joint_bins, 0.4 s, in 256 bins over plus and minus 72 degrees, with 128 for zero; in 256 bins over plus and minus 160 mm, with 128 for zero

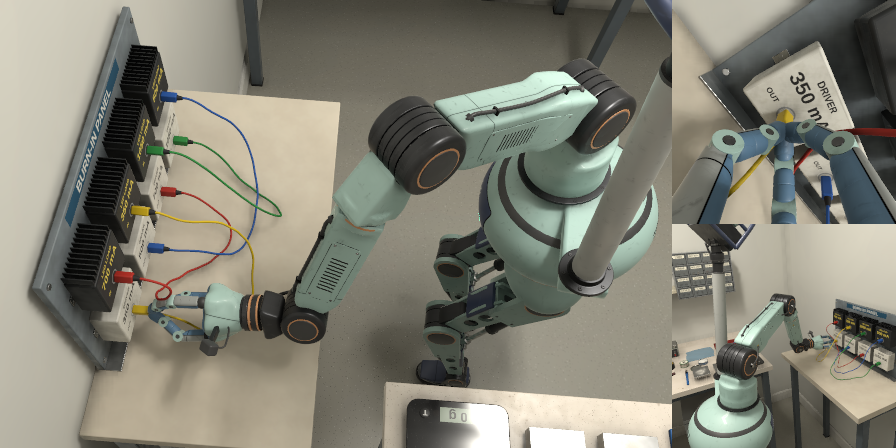R joints -46 60 89 41 -63 38, 589 439 83, 97 17 -15, 22 -84 50, 0, tips 0 -4 145, 4 4 145, -6 3 145. Torso joints 291. Base. Camera 235 813 1147, 9 -50 -86, -97 -23 4

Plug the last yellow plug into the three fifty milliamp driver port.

126 126 135 129 124 130 58 128 117 143 140 134 151 117 135 150 128 128 128 128
